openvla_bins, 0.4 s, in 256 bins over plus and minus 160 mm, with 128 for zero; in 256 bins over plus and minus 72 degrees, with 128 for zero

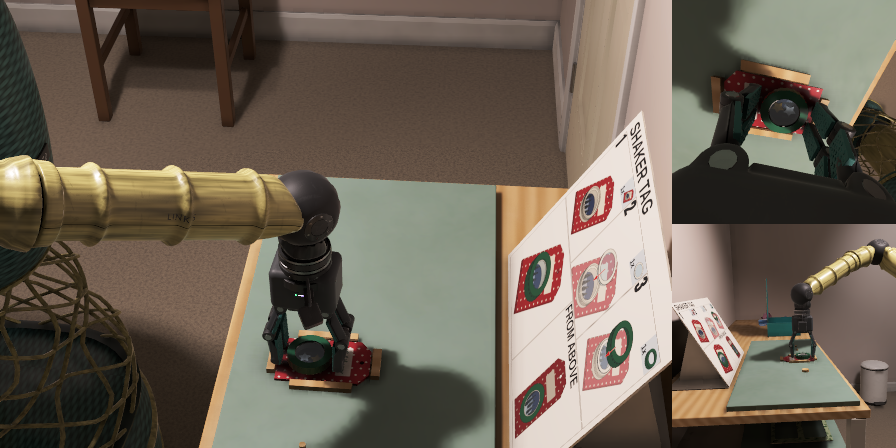R -34 157 1436, 2 76 65, -98 -11 16, 67. Camera 1092, -3 -76 -65

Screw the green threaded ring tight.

129 128 128 127 70 78 152
